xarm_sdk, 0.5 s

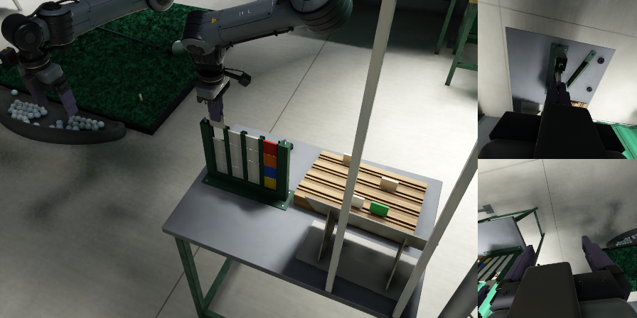R 501 -405 357, 0 0 -100, 0 -100 0, 94. L 295 -51 272, 0 0 -100, -100 0 0, 5. Base. Camera 1054 428 1022, -61 -34 -72, -43 90 -6
right.set_servo_cartesian([501.2, -404.6, 357.1, -180.0, 0.0, 0.0])
right.set_gripper_position(850)
left.set_servo_cartesian([295.0, -50.8, 272.4, 179.9, -0.3, -90.1])
left.set_gripper_position(44)
base.move(0.0, 0.0, 0.0)

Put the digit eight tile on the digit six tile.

right.set_servo_cartesian([501.3, -404.8, 357.2, -180.0, 0.0, 0.0])
left.set_servo_cartesian([294.9, -50.7, 226.5, 180.1, -0.3, -90.0])
left.set_gripper_position(288)
base.move(-0.2, 0.0, 0.0)
